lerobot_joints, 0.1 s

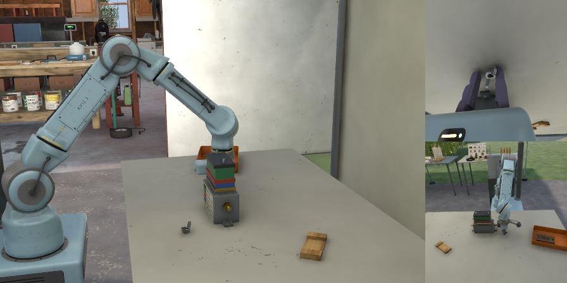R joints -17 35 -20 100 0 56 65, 578 30 815, 0 1 -100, 100 -1 0, 28. Torso joints 371. Camera 285 -1227 1292, 20 95 -25, 98 -21 -2
{"j1.pos": -16.7, "j2.pos": 34.8, "j3.pos": -19.5, "j4.pos": 99.5, "j5.pos": 0.3, "j6.pos": 56.4, "j7.pos": 65.5, "grip.pos": 39, "t1.pos": 371.4}

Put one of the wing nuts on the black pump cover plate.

{"j1.pos": -16.7, "j2.pos": 34.8, "j3.pos": -19.5, "j4.pos": 99.5, "j5.pos": 0.3, "j6.pos": 56.4, "j7.pos": 65.5, "grip.pos": 30, "t1.pos": 371.4}
